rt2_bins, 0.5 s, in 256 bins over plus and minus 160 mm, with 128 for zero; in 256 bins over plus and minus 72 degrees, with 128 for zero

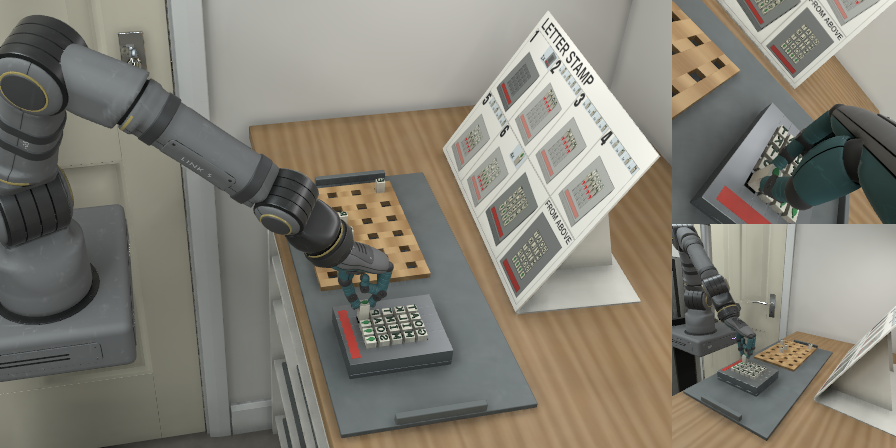R 484 -166 71, 0 0 -100, 100 -4 0, 2, tips 13 29 104, 13 50 105, 6 37 53. Base. Camera 232 -1017 913, 19 76 -63, 98 -22 3

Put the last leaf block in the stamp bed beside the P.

0 128 128 122 128 128 128 255 128 128 128 128 128 128 128 128 128 128 128 128
